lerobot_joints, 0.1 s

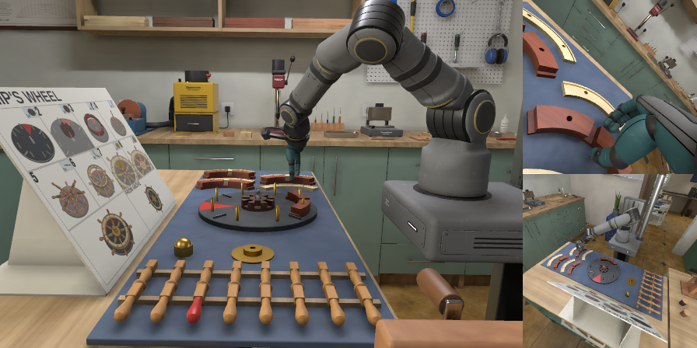R joints -30 53 -69 116 26 30 55, 375 -275 31, 0 0 -100, -17 -99 0, 34, tips 12 16 104, 17 63 105, 3 62 105. Torso joints 579. Base. Camera 450 808 268, 1 -98 -21, -100 -2 1
{"j1.pos": -30.2, "j2.pos": 53.3, "j3.pos": -69.3, "j4.pos": 116.5, "j5.pos": 26.2, "j6.pos": 29.7, "j7.pos": 55.1, "grip.pos": 42, "thumb_x.pos": 12.3, "thumb_y.pos": 15.8, "thumb_z.pos": 104.2, "index_x.pos": 17.3, "index_y.pos": 62.5, "index_z.pos": 105.3, "middle_x.pos": 3.0, "middle_y.pos": 62.5, "middle_z.pos": 104.9, "t1.pos": 578.7, "forward.pos": 0.0, "left.pos": 0.0, "turn_left.pos": 0.0}

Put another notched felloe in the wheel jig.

{"j1.pos": -29.8, "j2.pos": 53.9, "j3.pos": -68.4, "j4.pos": 116.5, "j5.pos": 26.6, "j6.pos": 29.0, "j7.pos": 55.3, "grip.pos": 43, "thumb_x.pos": 12.5, "thumb_y.pos": 15.8, "thumb_z.pos": 104.2, "index_x.pos": 17.3, "index_y.pos": 62.6, "index_z.pos": 105.3, "middle_x.pos": 3.0, "middle_y.pos": 62.5, "middle_z.pos": 104.9, "t1.pos": 578.7, "forward.pos": 0.0, "left.pos": 0.0, "turn_left.pos": 0.0}
